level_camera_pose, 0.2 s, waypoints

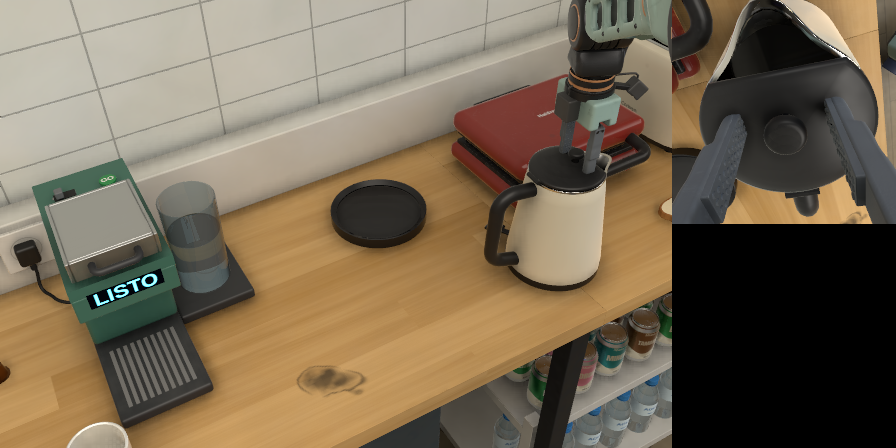R 334 685 930, 0 100 -1, 37 -1 -93, 50. Camera 893, -4 65 76, 100 6 0
R583671482500600499537499407050

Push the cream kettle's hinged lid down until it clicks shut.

R579666481506600502537500407050
